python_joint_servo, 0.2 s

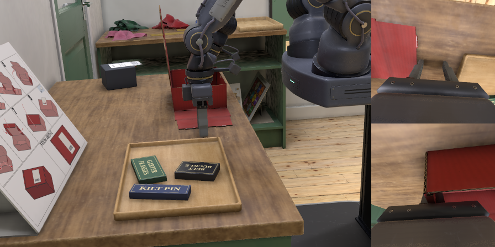R joints -16 45 -3 123 59 -26 -53, 469 -115 25, 49 0 -87, 0 100 0, 9. L joints 9 41 -10 98 -21 38 0, 473 322 16, 0 0 -100, -1 100 0, 50. Torso joints 489. Base. Camera 541 1457 407, -2 -95 -31, -100 4 -6
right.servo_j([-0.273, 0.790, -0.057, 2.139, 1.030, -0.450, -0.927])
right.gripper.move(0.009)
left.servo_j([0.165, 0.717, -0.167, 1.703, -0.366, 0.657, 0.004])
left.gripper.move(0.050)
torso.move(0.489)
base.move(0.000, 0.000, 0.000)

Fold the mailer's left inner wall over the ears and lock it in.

right.servo_j([-0.259, 0.802, -0.040, 2.141, 0.994, -0.472, -0.893])
right.gripper.move(0.000)
left.servo_j([0.161, 0.727, -0.171, 1.709, -0.368, 0.642, 0.012])
